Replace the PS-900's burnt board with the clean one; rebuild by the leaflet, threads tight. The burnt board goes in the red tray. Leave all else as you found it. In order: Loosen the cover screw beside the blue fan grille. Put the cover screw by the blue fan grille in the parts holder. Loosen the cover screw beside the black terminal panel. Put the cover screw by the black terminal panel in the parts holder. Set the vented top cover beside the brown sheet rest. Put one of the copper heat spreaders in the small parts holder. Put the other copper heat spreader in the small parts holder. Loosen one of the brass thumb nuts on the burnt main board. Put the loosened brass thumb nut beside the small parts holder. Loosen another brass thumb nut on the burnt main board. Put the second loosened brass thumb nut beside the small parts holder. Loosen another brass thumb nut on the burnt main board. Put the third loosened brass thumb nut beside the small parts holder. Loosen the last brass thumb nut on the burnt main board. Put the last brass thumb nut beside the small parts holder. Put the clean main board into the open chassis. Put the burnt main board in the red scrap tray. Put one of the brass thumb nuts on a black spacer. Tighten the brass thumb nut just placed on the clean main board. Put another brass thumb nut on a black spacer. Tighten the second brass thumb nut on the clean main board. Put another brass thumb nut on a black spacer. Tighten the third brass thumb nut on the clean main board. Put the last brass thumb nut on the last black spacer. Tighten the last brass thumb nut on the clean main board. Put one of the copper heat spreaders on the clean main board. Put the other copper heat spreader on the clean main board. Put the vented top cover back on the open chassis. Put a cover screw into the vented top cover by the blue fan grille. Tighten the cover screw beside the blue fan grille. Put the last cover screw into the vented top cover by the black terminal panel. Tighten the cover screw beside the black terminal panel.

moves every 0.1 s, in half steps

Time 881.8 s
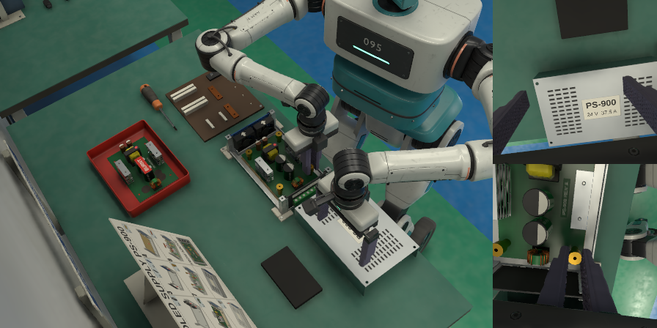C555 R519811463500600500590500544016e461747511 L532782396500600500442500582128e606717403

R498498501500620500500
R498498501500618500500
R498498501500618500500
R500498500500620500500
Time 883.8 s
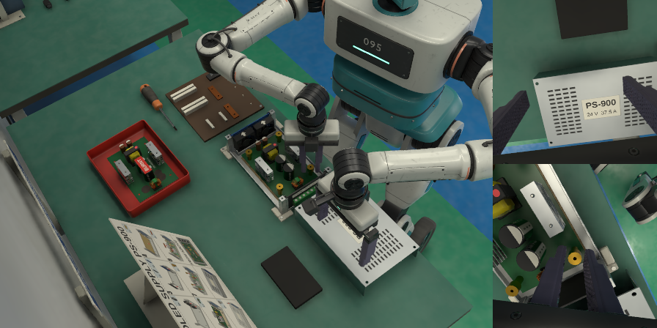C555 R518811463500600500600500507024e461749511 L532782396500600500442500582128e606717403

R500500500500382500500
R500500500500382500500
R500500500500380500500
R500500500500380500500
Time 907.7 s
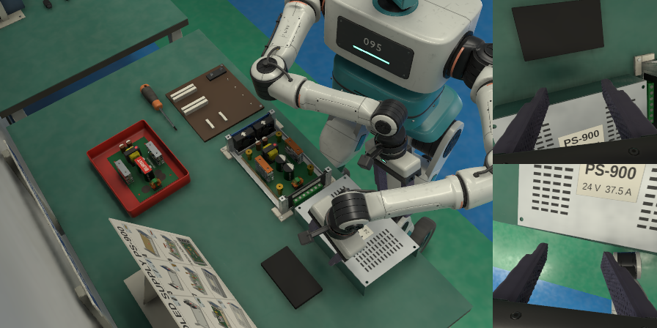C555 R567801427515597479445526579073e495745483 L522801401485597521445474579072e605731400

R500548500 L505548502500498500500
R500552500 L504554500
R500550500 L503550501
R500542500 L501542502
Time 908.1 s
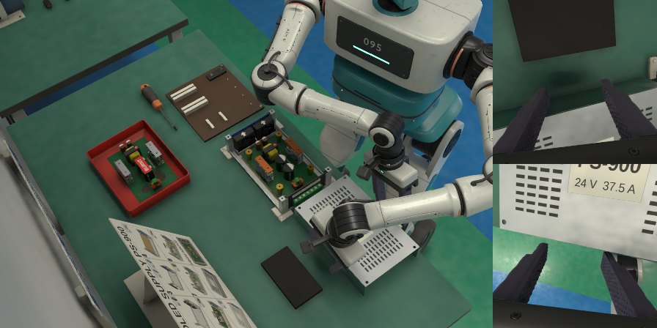C555 R567810427515597479445526579073e495750484 L522810401485597522444474579072e606736400

R496528497 L503528501
R491512496 L507512505
R490502494500498500500e496510504 L511502508
R490500494 L510498506
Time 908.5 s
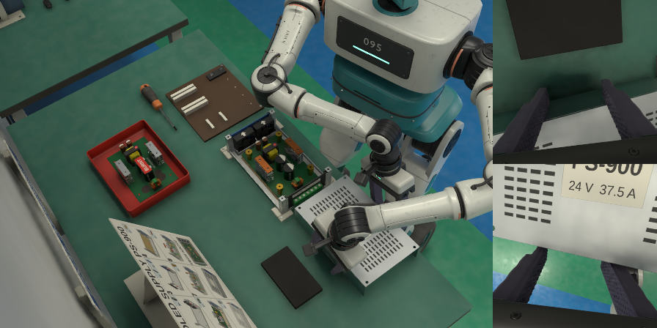C555 R566815426515597479444526579073e495753484 L524815402485597521445474579072e607737400

R493500495 L509500504
R490500494498500501500 L507500505
R490488494 L507488505
R490464494 L507464505
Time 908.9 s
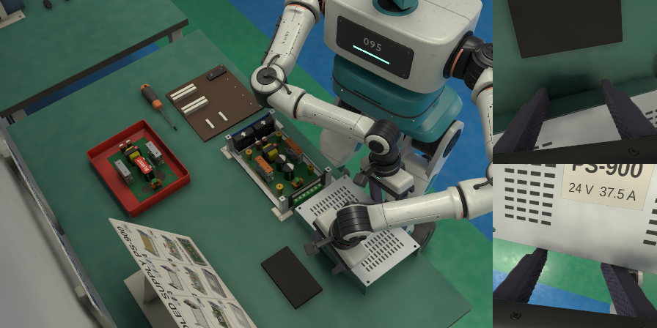C555 R566815426516597479444526579073e495753484 L524815402484597521444474579072e608737400

R488438495 L504440509
R487418497 L504420512
R477418512 L490422525e494460505
R459434534 L472438547
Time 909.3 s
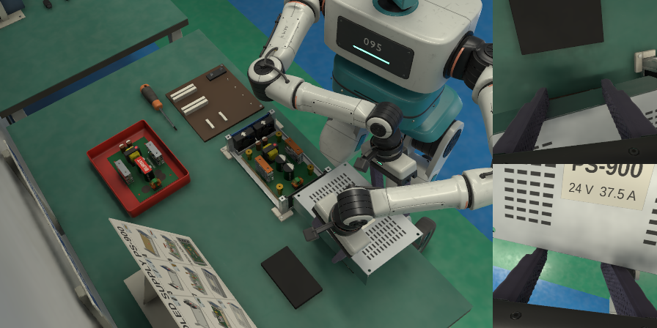C555 R564800428515597479444526579073e493745484 L523799403484597520444474579072e608730400

R444458553 L457460566
R436480564 L449480577
R433494567 L447494581
R431498568 L445500582
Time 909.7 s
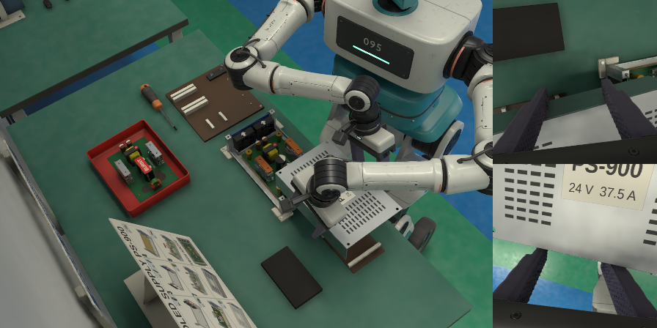C555 R555795439516596479444526579073e478744493 L513794415485597520444475579072e597727403

R431498568501502502500 L445500582e440488523
R432498570 L447498582e437488527
R432498570 L447498582
R432498570 L447500582
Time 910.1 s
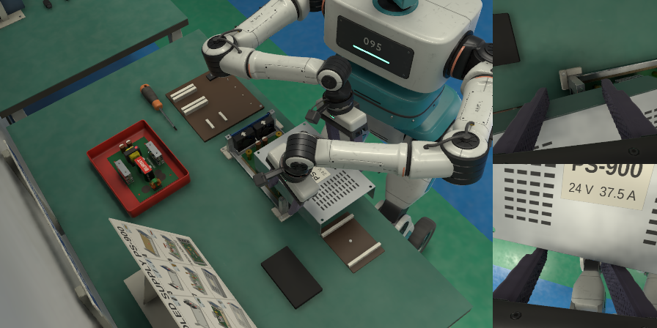C555 R540795457516596479444527579073e465746506 L498794433484597520444474579072e583726408

R431498568 L447500582
R433496567 L447498582
R438498563 L450498579
R443498556 L457500571
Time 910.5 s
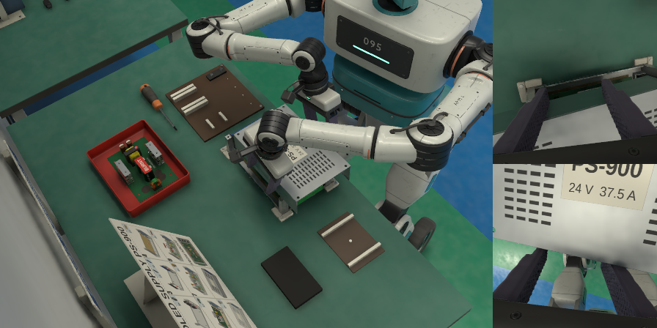C555 R529795471516596479444527579073e454747525 L487794447485597521444474579072e569726417

R452498547 L465500560
R460496536 L475498548
R472496521 L486498534
R483498506 L496500520
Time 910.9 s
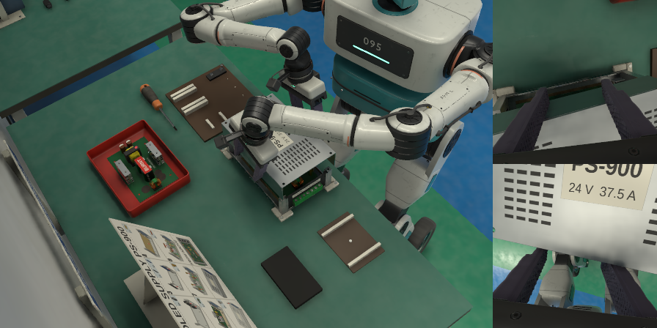C555 R520795481516596479444526579073e450747537 L479794457485597521444474579072e562727424

hold
hold
L506498508
R492500493 L504502509501502497500
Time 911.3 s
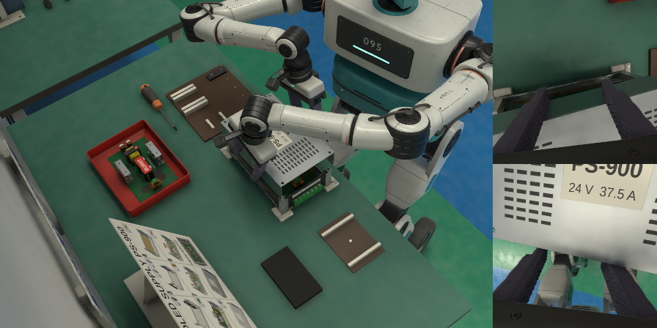C555 R520795481516597479444526579073e450747538 L478795457484597521444474579072e561727424

R493506490499504503500 L504508509501504497500
R494510492499506503500 L505512511
R495512494 L505514511
R493512495 L507514510
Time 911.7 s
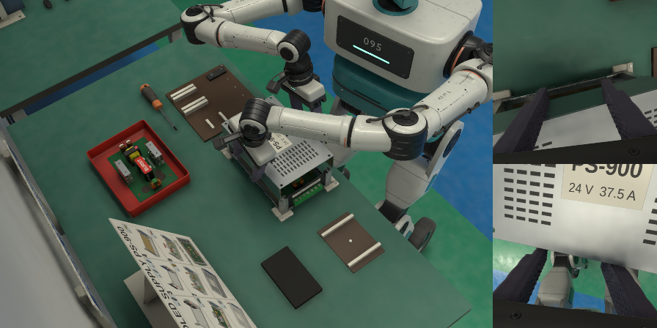C555 R520798481515597479446526580073e450749537 L478797458485597521446474580072e560728424

R492512493498502501500 L506514508502502499500
R492508493 L506510508
hold
hold
hold
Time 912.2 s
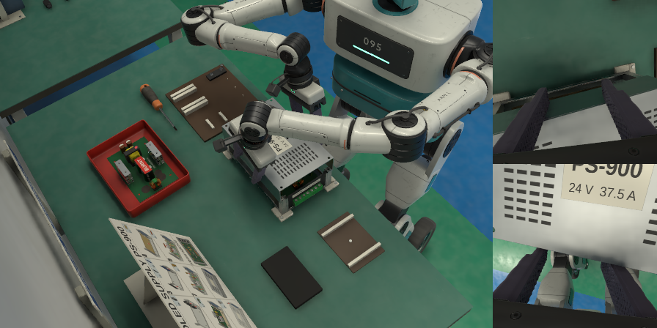C555 R520800481515597479446526580073e450750538 L478799458485597521446474580072e561729424

R493510495 L506512508
R493522495 L506526508
R493528495 L506530508e498506501
R493526495 L506528508e498506501
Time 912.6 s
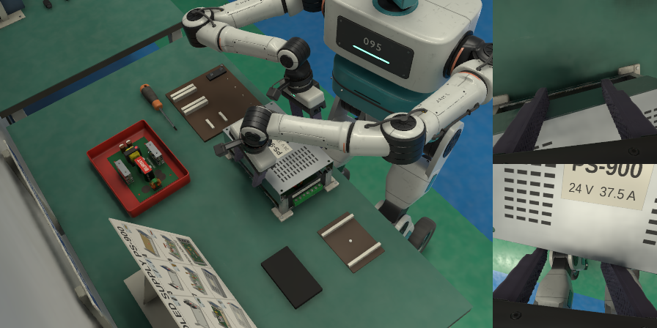C555 R520803481515597479446526580073e450753539 L478803458485597521446474580072e560731424

R493526495 L506528508
R492526493 L506528508
R490524494 L506526508
R491518496 L506520508
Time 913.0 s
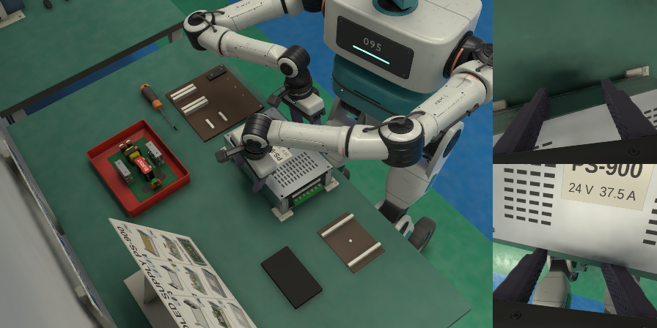C555 R520810481515597479446526580073e451756540 L478810458485597521446474580072e560734424

L506510508
hold
hold
R502500499 L498502501
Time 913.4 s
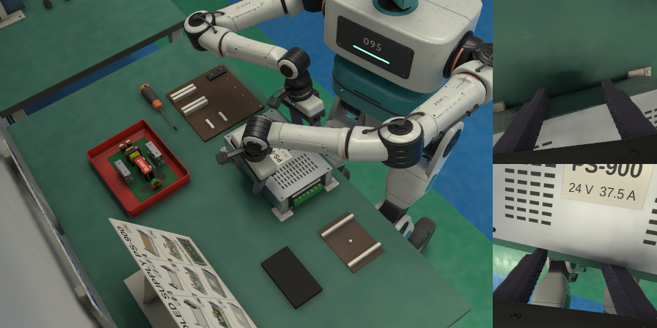C555 R520811481515597479446526580073e451757541 L478811458484596521446474580072e560735424

R509494504 L492496497
R510468506 L489468496
R501440502500502500460 L496438493497500499540
R475430499504504503460 L518424478496500497540
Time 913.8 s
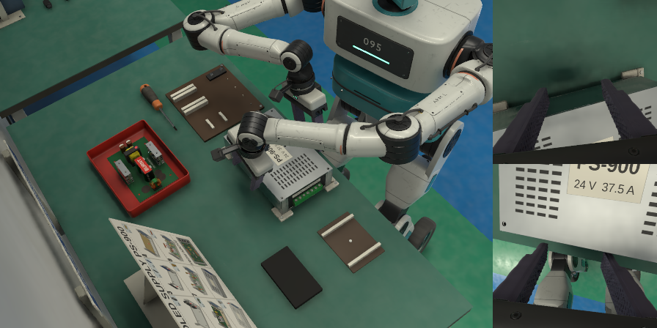C555 R521807482514597478446526580073e450753538 L476806457486597522446474580072e559732426

R447436497505506502460 L538428456494498496540
R421462495505506502500 L556450434493498495540
R403488498506506504465 L567472424493500495522
R394500504506506504500 L572482417493500495500
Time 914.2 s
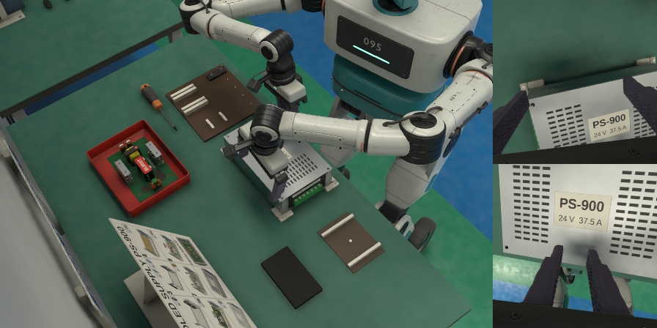C555 R505796481511598481450522584033e448747547 L488793444488598516445480581128e569724417

R395502515506508504500 L574482416492500493500e562478460
R398500529506508504500 L572482417492500493500e562476467
R402500541504508504500 L572482417492500493500
R409504555504506504500 L574482416492500493500
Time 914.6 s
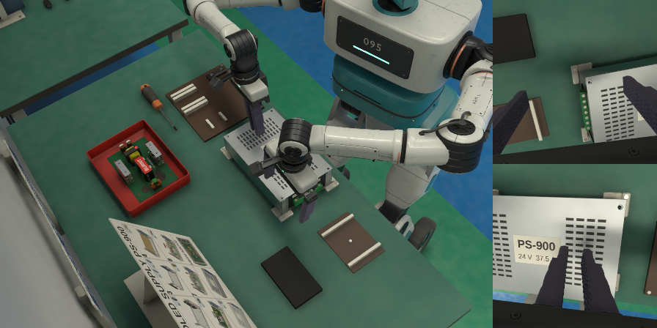C555 R485796485509598484454518587018e448746564 L502789428491599511444486582128e584720409

R420508567506506504500 L572480417492500493500
R432512579506508504500 L573482418492498493500
R441514588507508505500 L571482419492498493500
R448514593507506505500 L565484425492500493500e548488489
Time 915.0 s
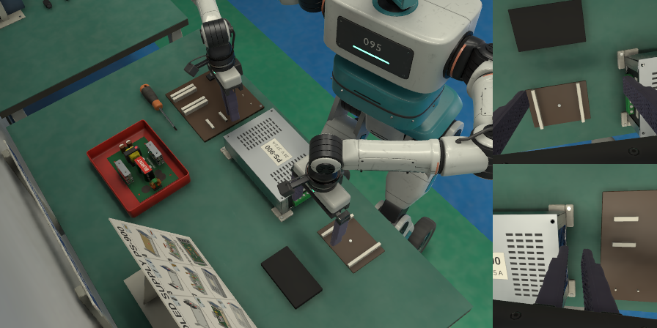C555 R466798502505599488458513590018e453744584 L520785408496600504443494582128e598718405

R454512595506506504500 L556486434493500495500e541488493
R460512599508508503500 L545488448496500496500
R468512601508508503500 L536490460496500496500
R470512600505506502500 L520494477
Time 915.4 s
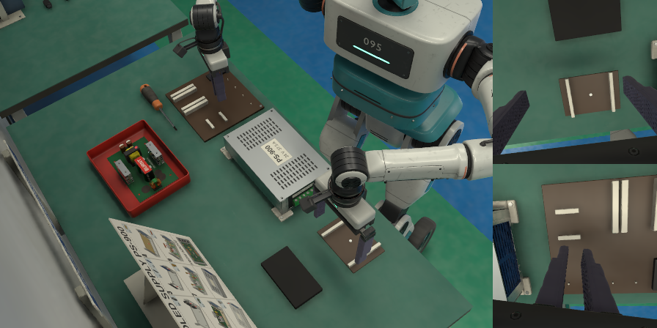C555 R457801524503600493463508593018e464738603 L531782397500600501443499582128e606717403

R471512602505506502500 L507498492
R473510603508508503500e568474560
R476510599508508503500e565482550
R480516589505506502500
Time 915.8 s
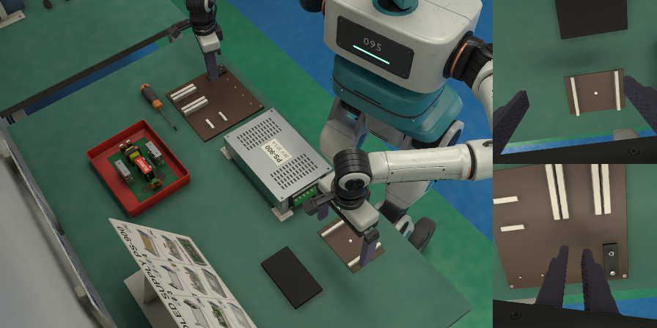C555 R451803546501600497468503595018e479732617 L532782396500600500443500582128e606717403

R484524575505506502500
R489532550
R494536528504502500500
R496524511
